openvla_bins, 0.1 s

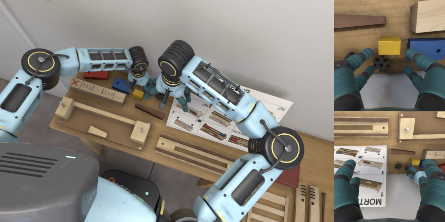R 4 -42 721, -8 36 93, -95 -31 4, 112, tips 19 -66 131, 19 66 131, -19 66 131, -19 -66 131. L -122 -107 986, -8 36 93, -91 -40 7, 56, tips 19 36 131, 19 -36 131, -19 -36 131, -19 36 131. Base. Camera 1757, 8 -36 -93

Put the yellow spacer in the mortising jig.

128 128 128 128 128 128 255 128 128 128 128 128 128 128 128 128 128 128 128 128 129 130 128 128 128 128 128 128 128 128 128 128 128 128 128 128 128 128 128 128 128
